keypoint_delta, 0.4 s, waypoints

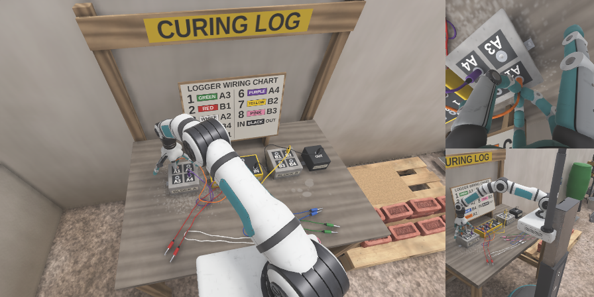R -237 870 631, 0 100 0, -24 0 97, 3, tips 0 -10 133, 102 -33 138, 5 6 133, -7 7 132, -105 -34 136. Base. Camera 976, 0 76 65, 100 0 0

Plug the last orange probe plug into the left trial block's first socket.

R501474501505500477494500517t500491499i510497491m506510499r495508500l492497493 B500500500
